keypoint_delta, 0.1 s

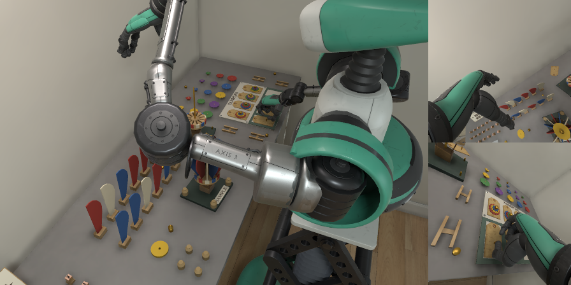R 227 946 1194, -6 99 10, -74 -11 66, 7, tips 18 31 107, 18 63 108, 7 44 74, -10 41 66, -21 39 59. L -156 433 799, 0 100 0, 92 0 -39, 96, tips 15 12 123, 21 -106 124, 4 -106 125, -13 -107 122, -28 -104 102. Base. Camera 975, 0 68 74, 100 0 0

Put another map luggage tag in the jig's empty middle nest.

R492479488503501495492500496t500499500i501499500m500500500r500500500l500500500 L500500500 B500500500
